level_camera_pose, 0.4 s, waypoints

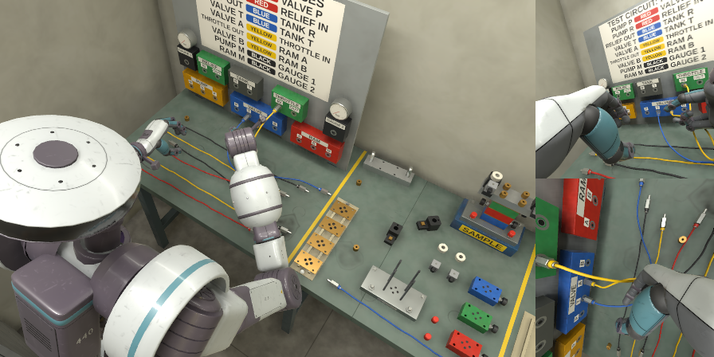R -95 1120 1012, -42 33 85, 41 90 -15, 16, tips 22 33 153, 23 84 155, 8 54 92. L -285 1071 945, 44 79 42, -8 50 -86, 42, tips 21 -26 153, 34 -88 155, 9 -90 154. Base. Camera 2067, 1 80 59, 100 -2 0
R476780503458533585541590485016t500500500i500500500m500500500 L429768486544579542492550414042t500500500i500500500m500500500 B500500500

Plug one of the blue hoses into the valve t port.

R478777493447533578544590492015i500501500 L429768486544579542492550414036t501494500i500503499m500504499 B499500500
